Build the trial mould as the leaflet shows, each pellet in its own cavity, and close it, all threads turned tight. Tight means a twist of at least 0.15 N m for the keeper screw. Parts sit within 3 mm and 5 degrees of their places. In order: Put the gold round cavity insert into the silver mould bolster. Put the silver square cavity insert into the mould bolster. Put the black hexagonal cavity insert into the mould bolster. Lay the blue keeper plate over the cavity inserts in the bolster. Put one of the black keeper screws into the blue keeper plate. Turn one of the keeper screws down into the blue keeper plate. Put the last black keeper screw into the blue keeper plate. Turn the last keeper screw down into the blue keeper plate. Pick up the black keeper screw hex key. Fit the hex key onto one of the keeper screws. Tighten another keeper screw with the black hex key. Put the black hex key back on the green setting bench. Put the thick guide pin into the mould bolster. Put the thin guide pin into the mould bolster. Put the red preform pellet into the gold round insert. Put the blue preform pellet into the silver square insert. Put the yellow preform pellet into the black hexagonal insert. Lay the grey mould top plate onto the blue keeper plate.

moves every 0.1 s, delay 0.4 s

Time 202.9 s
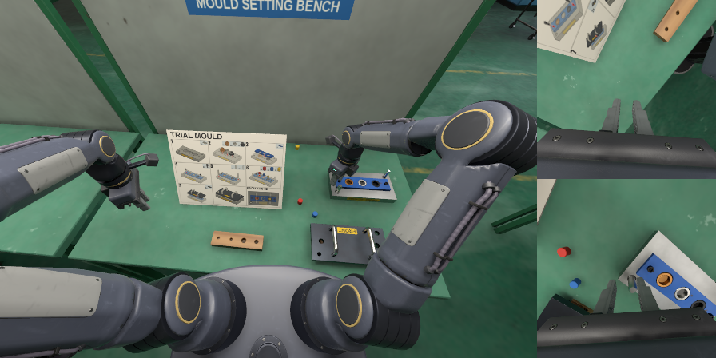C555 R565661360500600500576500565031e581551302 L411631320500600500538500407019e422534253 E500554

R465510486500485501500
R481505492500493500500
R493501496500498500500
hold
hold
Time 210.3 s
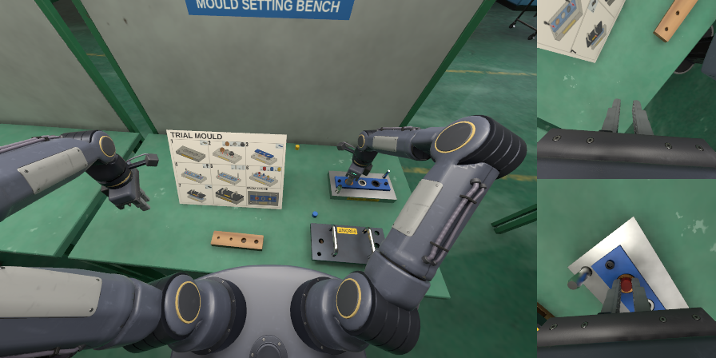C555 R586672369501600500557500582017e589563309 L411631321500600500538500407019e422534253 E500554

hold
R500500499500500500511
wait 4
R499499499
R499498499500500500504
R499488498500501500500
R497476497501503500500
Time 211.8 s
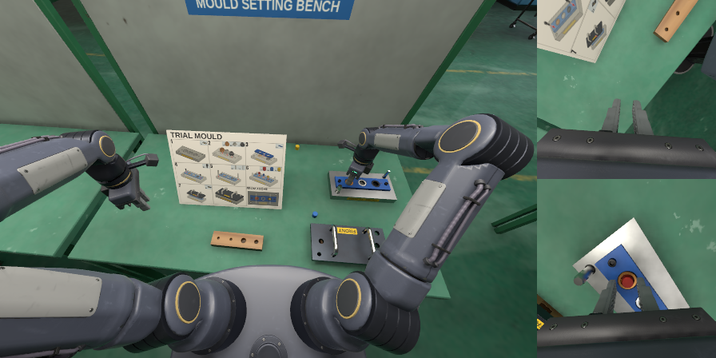C555 R586668368501600500558500581032e589560307 L411631320500600500538500407019e422534252 E500554

R456512462500516500500
R455520461500516500500
R456523462500516501500
R464521468500514501500
R475516476500511500500
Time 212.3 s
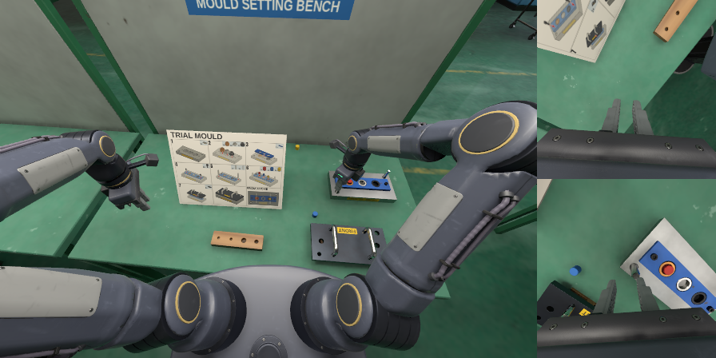C555 R568660353500600501577499564032e581547297 L411631320500600500538500407019e422534253 E500554

R487508487500506500500
hold
hold
hold
hold
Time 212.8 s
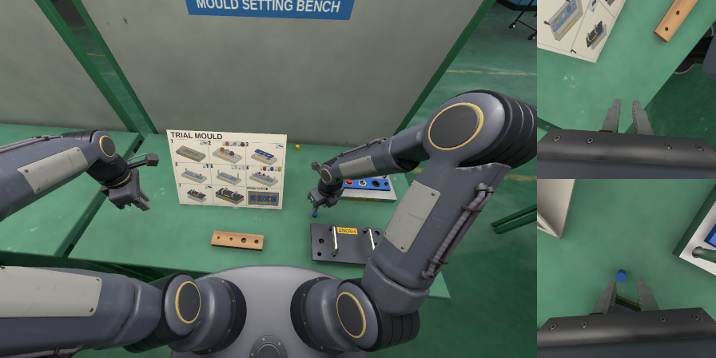C555 R548670336500600501591499542032e569545300 L411631321500600500538500407019e422534253 E500554

hold
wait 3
R501510500
R501520500499500500500
R501522499
R500516499
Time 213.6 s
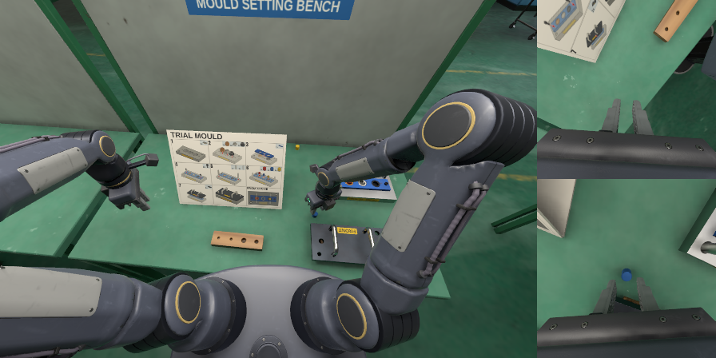C555 R547671335500600501591500541032e568545300 L411631321500600500538500407019e422534253 E500554

R500509499
hold
hold
R500499499500500501468
hold
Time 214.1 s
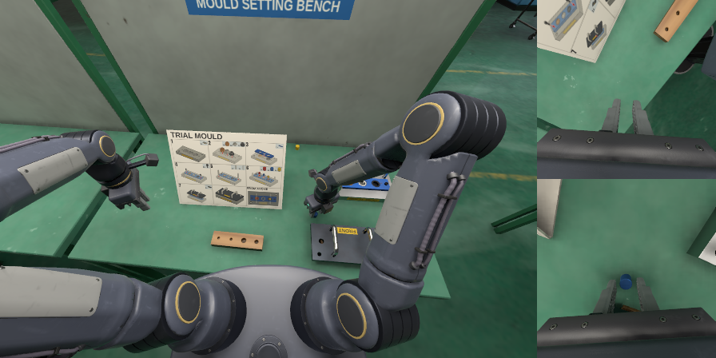C555 R547679335500600499591500541032e566549307 L411631321500600500538500407019e422534253 E500554

R501500499500500500500
hold
hold
hold
hold
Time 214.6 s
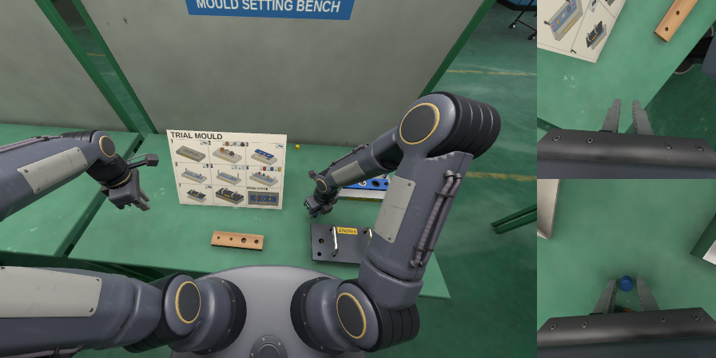C555 R547679335499600500591501541032e566550307 L411631320500600500538500407019e422534253 E500554

hold
R502490500
R506481503500501500500
R518473510500503500500
R532470516500504500500
R543468522500505500500
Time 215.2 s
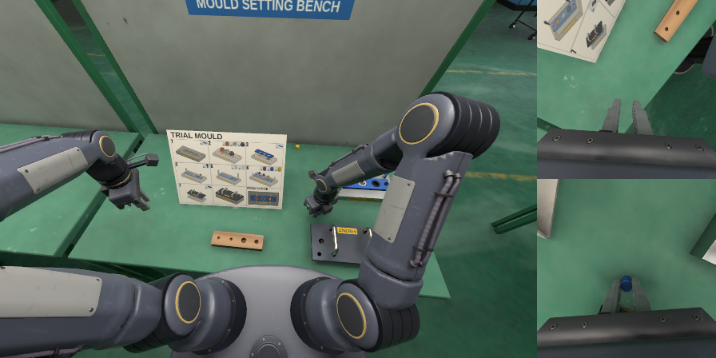C555 R547679335500600499591500541017e566550308 L411631321500600500538500407019e422534253 E500554

R549467526501507500500
R550472528501508500500
R550479529500508500500
R552491532500507499500
R552502534500506499500
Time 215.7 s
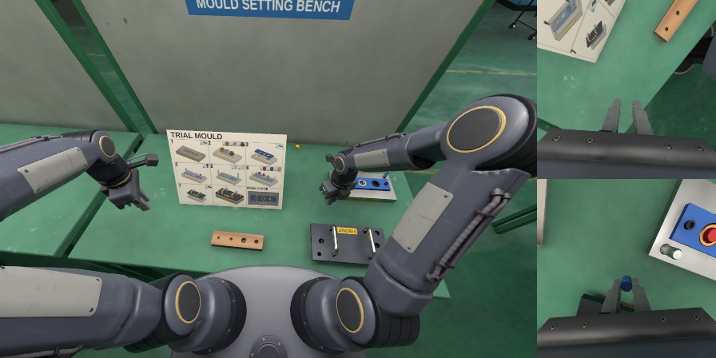C555 R562664343500600500594500535017e576545297 L411631321500600500538500407019e422534253 E500554

R549512533500505499500
R544517529501504500500
R530519520501503500500
R516517511
R505510504501501499500
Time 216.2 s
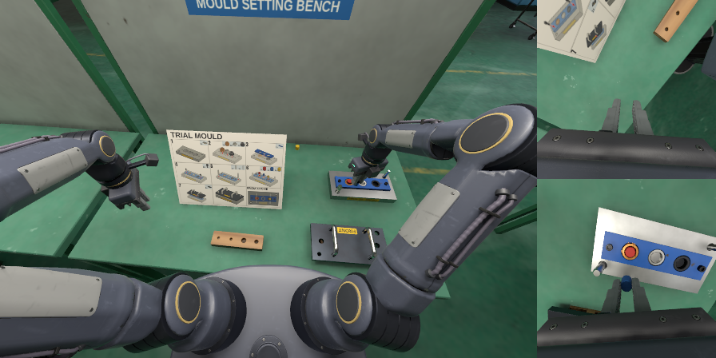C555 R589658360500600499597500522017e584549298 L411631321500600500538500407019e422534253 E500554

hold
hold
hold
hold
hold
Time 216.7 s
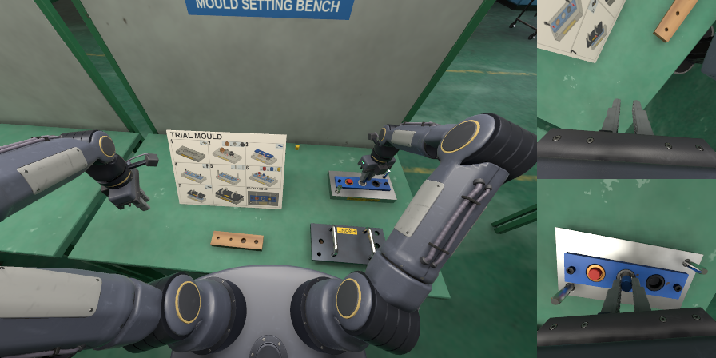C555 R600666367500600500598500518017e589560306 L411631320500600500538500407019e422534252 E500554

R499499498
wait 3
R500500500
R500502500
R500503499
R500504499499500500500
R500504499
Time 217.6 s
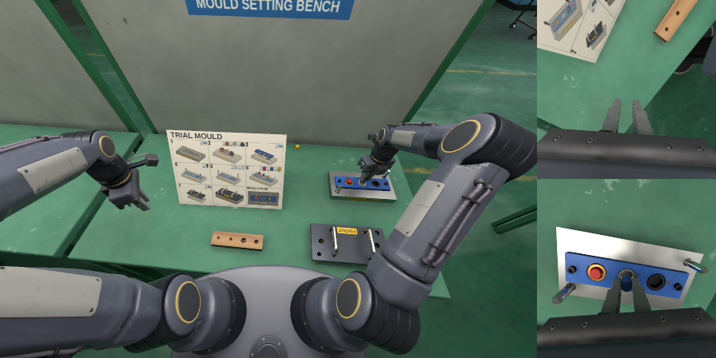C555 R600666367500600500598500518017e589559306 L411631320500600500538500407019e422534253 E500554

R500504499
R500504499
R500505499
R500505499
R500505499
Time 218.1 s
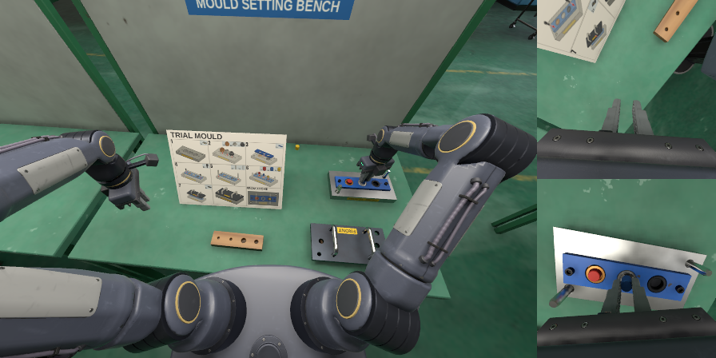C555 R600668367500600499598500518017e589560307 L411631320500600500538500407019e422534253 E500554

R500504499
R500503499
R500502499
R500501499
R500501499
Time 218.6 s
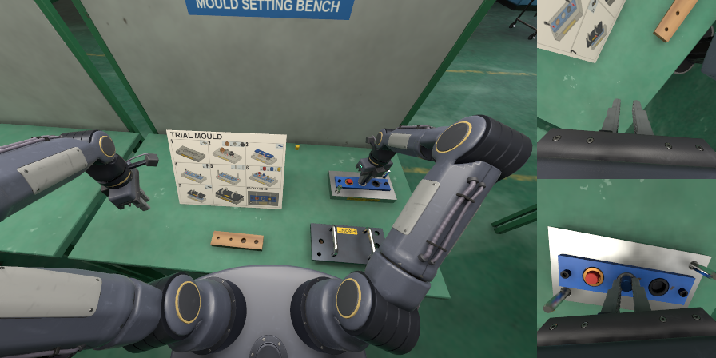C555 R600671367500600499598500518017e589562308 L411631320500600500538500407019e422534253 E500554

R500502499
hold
R500499499
hold
hold
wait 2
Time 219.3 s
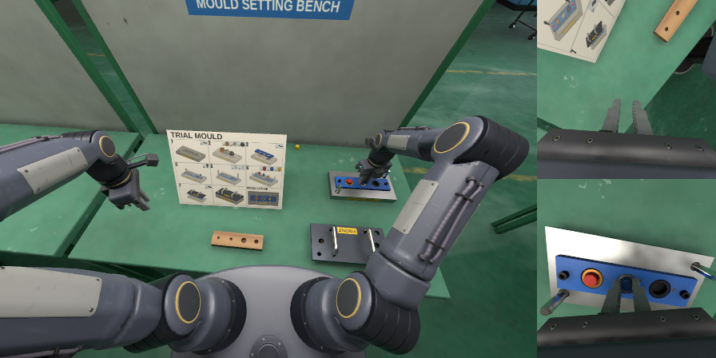C555 R600672367500600500598500518017e590563309 L411631321500600500538500407019e422534253 E500554

hold
R500500499500500500511
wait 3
R500499499501500500504
R499494500
R498486501
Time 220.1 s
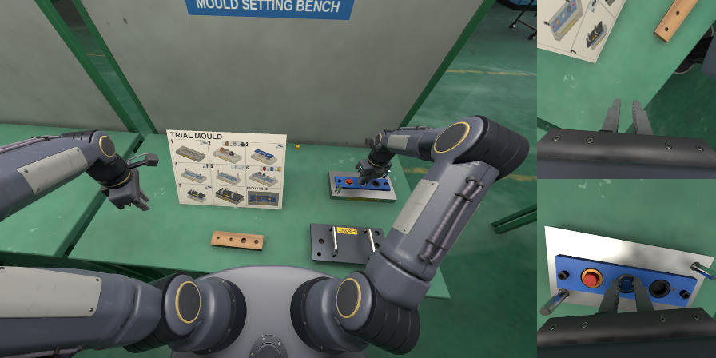C555 R600672367500600499598500518027e590562309 L411631320500600500538500407019e422534253 E500554

R491483508501501501500
R480486518502503501500
R468492529503503500500
R459495537503503500500
R454496542503503500500
